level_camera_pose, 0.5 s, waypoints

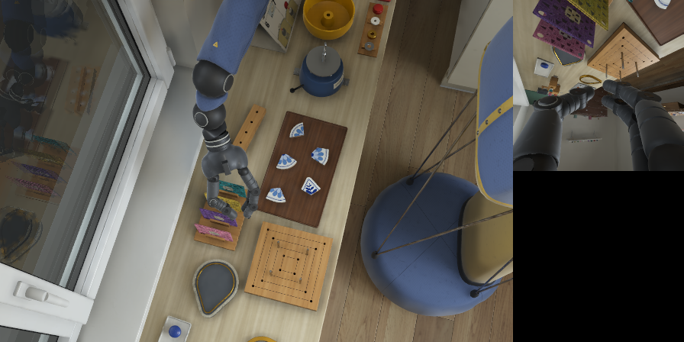R -108 1420 392, 22 69 -69, 95 0 30, 13, tips 0 -19 177, 15 17 178, -15 17 179. Camera 1625, -4 94 33, 100 5 0
R473855348522569431595500530013t500500500i500500500m500500500

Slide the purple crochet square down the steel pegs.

R464859351516591463569517570013m500499500
